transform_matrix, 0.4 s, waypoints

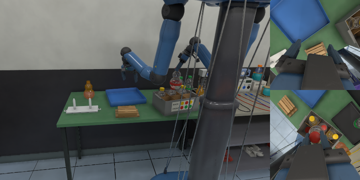R 387 47 328, 21 39 -90, 88 -47 0, 35. L 426 398 235, 24 -16 -96, -56 -83 0, 94. Base. Camera -874 500 636, 93 -10 -35, -10 -99 3
right matrix: 0.423 0.882 0.208 0.387 0.793 -0.472 0.387 0.047 0.439 0.001 -0.898 0.328; gripper: 0.035
left matrix: 0.795 -0.556 0.245 0.426 -0.531 -0.831 -0.165 0.398 0.295 0.001 -0.956 0.235; gripper: 0.094
base: 0.000 0.000 0.000

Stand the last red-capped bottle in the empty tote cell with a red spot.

right matrix: 0.353 0.920 0.171 0.329 0.824 -0.392 0.409 0.110 0.443 -0.003 -0.897 0.309; gripper: 0.031
left matrix: 0.794 -0.556 0.245 0.426 -0.531 -0.831 -0.165 0.398 0.295 0.001 -0.955 0.235
